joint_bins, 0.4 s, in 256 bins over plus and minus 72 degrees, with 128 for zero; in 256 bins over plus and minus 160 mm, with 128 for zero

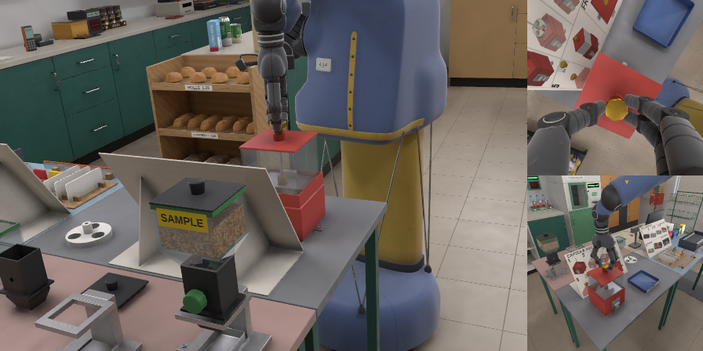R joints 147 -5 -135 100 -31 48 -18, 686 153 276, 0 -1 -100, -82 -58 1, 28, tips 0 -26 176, 15 23 176, -15 25 177. Torso joints 520. Base. Camera 1725 965 654, -71 -60 -36, -61 78 -9

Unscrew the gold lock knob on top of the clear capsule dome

135 121 116 130 151 130 56 21 128 128 128 128 128 128 128 128 128 128 128 128 128
